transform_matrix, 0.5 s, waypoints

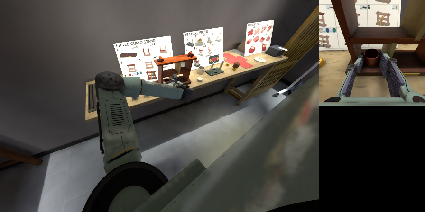R 711 -443 854, 90 -23 -36, -25 -97 0, 44. Base. Camera 221 -43 1329, 54 -36 -76, -55 -83 0
matrix: 0.351 -0.248 0.903 0.711 -0.090 -0.969 -0.232 -0.443 0.932 0.000 -0.362 0.854; gripper: 0.044
base: 0.000 0.000 0.000

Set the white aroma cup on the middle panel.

matrix: 0.172 -0.245 0.954 0.699 -0.041 -0.969 -0.242 -0.439 0.984 0.003 -0.177 0.851
